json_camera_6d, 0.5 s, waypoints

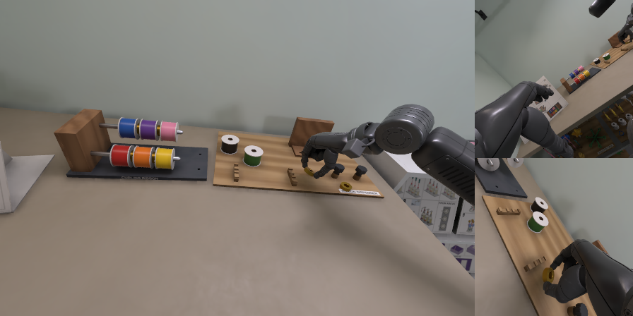R 197 28 535, -14 72 68, -53 -63 57, 15, tips 15 25 124, 16 65 126, 7 44 66, -10 41 59, -21 41 53. L -334 158 -108, -9 40 91, -9 91 -41, 96, tips 15 12 123, 21 -106 124, 4 -106 125, -13 -107 122, -28 -104 102. Base. Head -24 20. Camera 1172, 13 -80 -59
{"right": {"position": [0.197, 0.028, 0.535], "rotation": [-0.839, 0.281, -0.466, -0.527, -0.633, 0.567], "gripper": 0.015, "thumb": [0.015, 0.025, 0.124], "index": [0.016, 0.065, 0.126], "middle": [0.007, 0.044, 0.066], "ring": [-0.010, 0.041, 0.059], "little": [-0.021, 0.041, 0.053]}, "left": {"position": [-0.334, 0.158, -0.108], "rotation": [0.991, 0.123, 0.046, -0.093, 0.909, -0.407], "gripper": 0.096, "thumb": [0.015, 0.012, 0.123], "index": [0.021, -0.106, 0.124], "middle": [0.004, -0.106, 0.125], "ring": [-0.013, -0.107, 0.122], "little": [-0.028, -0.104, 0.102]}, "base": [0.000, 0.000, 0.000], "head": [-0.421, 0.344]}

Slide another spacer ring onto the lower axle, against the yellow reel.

{"right": {"position": [0.061, 0.015, 0.530], "rotation": [-0.741, -0.281, -0.610, -0.291, -0.684, 0.669], "gripper": 0.000, "thumb": [0.017, 0.031, 0.123], "index": [0.016, 0.059, 0.124], "middle": [0.007, 0.044, 0.067], "ring": [-0.010, 0.042, 0.059], "little": [-0.021, 0.041, 0.054]}, "left": {"position": [-0.334, 0.158, -0.108], "rotation": [0.991, 0.122, 0.046, -0.093, 0.909, -0.407], "gripper": 0.096, "thumb": [0.015, 0.012, 0.123], "index": [0.021, -0.106, 0.124], "middle": [0.004, -0.106, 0.125], "ring": [-0.013, -0.107, 0.122], "little": [-0.028, -0.104, 0.102]}, "base": [0.000, 0.000, 0.000], "head": [-0.421, 0.344]}
